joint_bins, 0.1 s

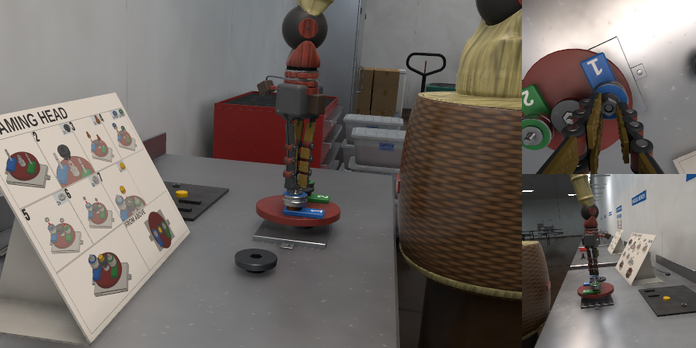R joints -17 9 47 110 0 13 -141, 402 114 121, 0 0 -100, 38 92 0, 16. Torso joints 407. Camera 264 1150 373, 19 -95 -23, -98 -20 5

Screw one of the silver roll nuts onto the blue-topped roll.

128 127 128 128 128 128 169 14 128
